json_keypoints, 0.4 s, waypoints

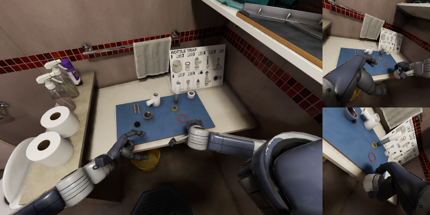R 361 -260 898, -7 -35 -93, 99 -10 -3, 52, tips 15 12 124, 24 79 125, 6 79 125, -10 43 56, -22 42 51. L 312 2 1026, -3 -84 -54, -100 3 0, 80, tips 15 1 124, 23 -94 126, 6 -94 125, -10 -40 66, -21 -39 60. Base. Head -14 52. Camera 105 -18 1520, 60 -15 -79, -24 -97 0
{"right": {"points": [369.2, -218.0, 1010.0, 325.4, -256.1, 899.0, 396.7, -263.6, 896.6], "thumb": [14.6, 12.3, 124.4], "index": [23.5, 79.4, 125.5], "middle": [5.9, 78.8, 125.1], "ring": [-10.0, 43.3, 55.8], "little": [-21.7, 41.6, 51.2]}, "left": {"points": [315.1, 102.4, 1091.4, 262.0, 3.2, 1026.3, 362.0, 0.3, 1025.9], "thumb": [14.9, 0.9, 124.1], "index": [23.5, -93.9, 125.5], "middle": [6.1, -94.3, 125.3], "ring": [-9.7, -40.2, 66.3], "little": [-21.4, -38.9, 59.7]}, "base": [0.0, 0.0, 0.000], "head": [-0.246, 0.908]}

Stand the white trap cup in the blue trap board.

{"right": {"points": [398.6, -145.0, 1006.0, 387.1, -194.8, 893.7, 439.6, -171.7, 892.7], "thumb": [17.2, 49.5, 115.3], "index": [21.7, 59.3, 122.1], "middle": [5.5, 61.5, 120.7], "ring": [-10.2, 43.6, 55.6], "little": [-21.3, 41.6, 51.2]}, "left": {"points": [315.1, 102.2, 1091.5, 261.9, 3.1, 1026.4, 361.9, 0.2, 1026.0], "thumb": [15.1, 0.5, 124.3], "index": [23.6, -93.8, 125.5], "middle": [6.9, -94.4, 125.3], "ring": [-10.2, -40.3, 66.3], "little": [-21.0, -39.2, 59.9]}, "base": [0.1, 0.2, 0.000], "head": [-0.243, 0.908]}
